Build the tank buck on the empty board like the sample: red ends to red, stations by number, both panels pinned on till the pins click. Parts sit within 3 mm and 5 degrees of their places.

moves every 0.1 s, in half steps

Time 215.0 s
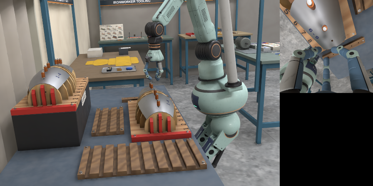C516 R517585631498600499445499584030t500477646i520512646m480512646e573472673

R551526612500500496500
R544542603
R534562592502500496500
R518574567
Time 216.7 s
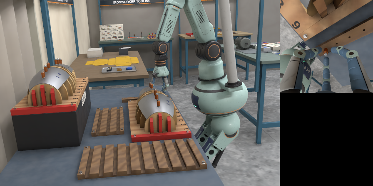C516 R526613657500600500445500584027t500479646i518511646m481511647e565474675

R500520500t500504500i496498500
R500510500t500504500i496497500m504498500
Rt500504500i496497500m504498500
Rt500504500i496497500m504498500
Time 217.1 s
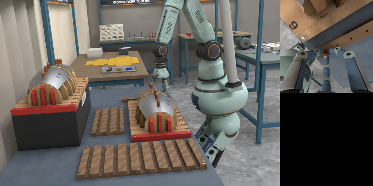C516 R525615657500600500445500584017t500484646i514508646m486508647e563475674

Rt500504500i496498500m505498500
Rt500504500i496498500m505498500
Rt500502500i496498500m501500500
Rt500502499i497498498m504497497
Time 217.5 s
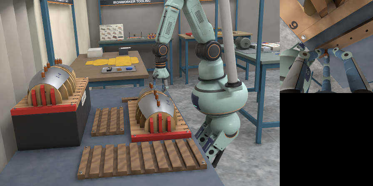C516 R526614657500600500445500584011t500486647i511506647m488508647e563475674

Rt500505497i493496496m508494495
Ri494496496
Rt500507497i493496496m508494496
hold
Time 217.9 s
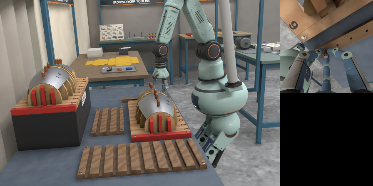C516 R526615657500600500445500584009t500486646i510506646m489507646e563475674

R500492500
R500480500
R500468500
R501456498
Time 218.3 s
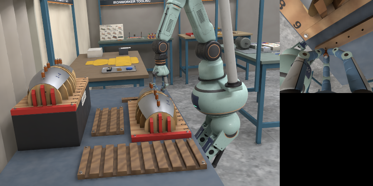C516 R526609657500600500445500584009t500487646i510506646m489507647e567473676

R500432489
R498408479
R489398460
R474404440t500507497i492496496m509493495
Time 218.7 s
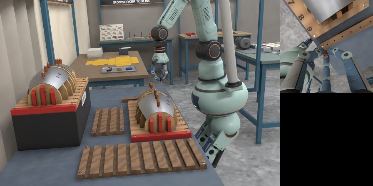C516 R524589650500600499445500584009t500487646i510506646m489507647e581469681

R451436417t500508496i491495495m510492494
R435470399t500509496m511492494
R434492401
R444498414
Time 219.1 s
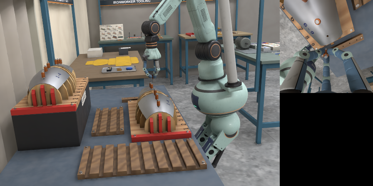C516 R512582630501600500445500583009t500487646i510506646m489506647e572471674

R465508445
R483516473499500502500
R495514491t500507496i492496496m509493494
Rt500506497i494497497m507494496
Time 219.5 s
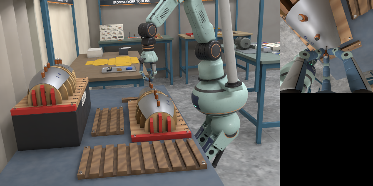C516 R509585624500600500445500583009t500487646i510506646m489506647e566474669

hold
hold
hold
R497508501499500497500t500509496i490495495m511492493
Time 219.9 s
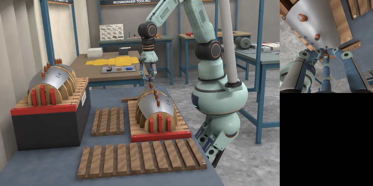C516 R509585624500600500445500583009t500486646i510506646m489506647e566474669

R497516503498500495500t500510495i490494494m512491492
R497518501
R499514502
R502516501m511491493
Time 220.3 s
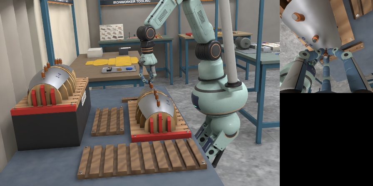C516 R508588625502600499445502583008t500487646i510505646m490506646e564475668

R500518500
R500522500t500511495i489494494m512490492
R501524503t500512494i487493493m514490491
R502526501t500513493i486492492m515489490
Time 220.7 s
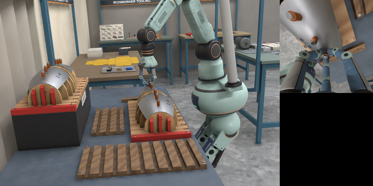C516 R508592625502600499445502583008t500487646i509505645m490506646e562476667

R500524500t500514493i485492491m516488489
R500522500t500513494i484491490m517490489
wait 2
R500514500
R500510500t500510496i488493494m513492493
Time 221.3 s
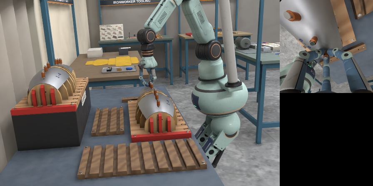C516 R508592625502600499445502583008t500487646i509505645m490506645e562476667

R500504500500500500500t500503498i496498498m505497498
R500500500t500499500i501501500m499501500
Rt500497500i502502500m498502500
R500500500t500496500i504502500m496502500
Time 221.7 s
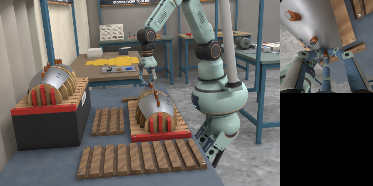C516 R508592625502600498445502584013t500485646i511507645m488508646e562476667

R500490500t500491500i509505500m492504500
R500476500t500493500m494503500
R505454504t500485500i515508501m486508500
R511434509
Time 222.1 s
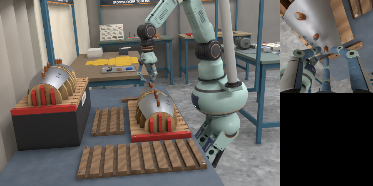C516 R509584625502600498445502583036t500472646i522513646m478513646e565475669

R522414519i509505501m491505501
R534408528
R535416529501500498500
R529430524t500500501
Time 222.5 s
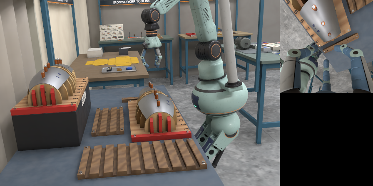C516 R515565631502600498445502583050t500467646i528516646m472516647e578470678

R520452515
R511472509
R505488504
hold
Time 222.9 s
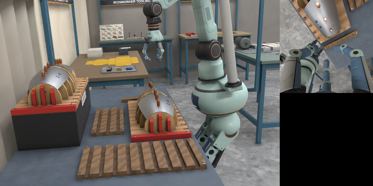C516 R518560633502600498445502583050t500467647i528516646m472516647e583468681

hold
hold
hold
hold
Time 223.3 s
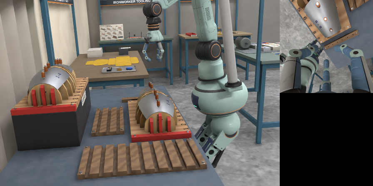C516 R518560633502600499445502583050t500467647i528516646m472516647e583468681

hold
hold
hold
hold
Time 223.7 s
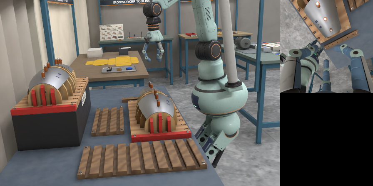C516 R518560633502600499445502583050t500467647i528516646m472516647e583468681

done
